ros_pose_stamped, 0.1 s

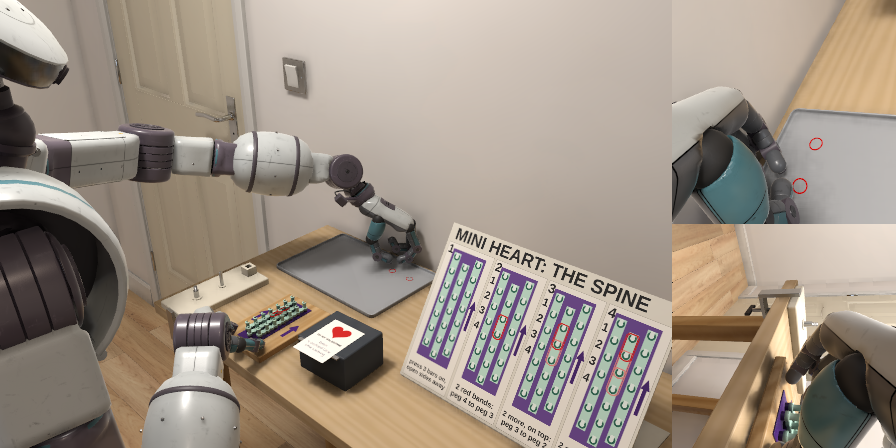R 462 191 29, 76 20 -62, -21 98 7, 43, tips 13 15 151, 21 103 153, 8 55 93. L 901 258 19, -6 -10 -99, -79 61 -1, 0, tips 25 -44 133, 27 -73 135, 9 -54 93. Camera 20 -893 832, 48 76 -44, 83 -55 -5
right_pose: {position: {x: 0.4623, y: 0.1909, z: 0.0290}, orientation: {x: -0.080, y: 0.896, z: 0.075, w: 0.430}}
right_gripper: {position: 0.0433}
right_thumb: {thumb_x: 0.0129, thumb_y: 0.0150, thumb_z: 0.1511}
right_index: {index_x: 0.0210, index_y: 0.1029, index_z: 0.1533}
right_middle: {middle_x: 0.0083, middle_y: 0.0545, middle_z: 0.0932}
left_pose: {position: {x: 0.9008, y: 0.2584, z: 0.0186}, orientation: {x: 0.442, y: -0.895, z: 0.030, w: 0.048}}
left_gripper: {position: 0.0000}
left_thumb: {thumb_x: 0.0245, thumb_y: -0.0440, thumb_z: 0.1333}
left_index: {index_x: 0.0270, index_y: -0.0730, index_z: 0.1350}
left_middle: {middle_x: 0.0086, middle_y: -0.0542, middle_z: 0.0931}

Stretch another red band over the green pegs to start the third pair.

right_pose: {position: {x: 0.4637, y: 0.1904, z: 0.0136}, orientation: {x: -0.084, y: 0.902, z: 0.066, w: 0.419}}
right_gripper: {position: 0.0407}
right_thumb: {thumb_x: 0.0240, thumb_y: 0.0156, thumb_z: 0.1518}
right_index: {index_x: 0.0254, index_y: 0.0982, index_z: 0.1540}
right_middle: {middle_x: 0.0087, middle_y: 0.0545, middle_z: 0.0932}
left_pose: {position: {x: 0.8970, y: 0.2523, z: 0.0095}, orientation: {x: 0.441, y: -0.895, z: 0.042, w: 0.046}}
left_thumb: {thumb_x: 0.0245, thumb_y: -0.0438, thumb_z: 0.1334}
left_index: {index_x: 0.0269, index_y: -0.0732, index_z: 0.1351}
left_middle: {middle_x: 0.0087, middle_y: -0.0542, middle_z: 0.0937}
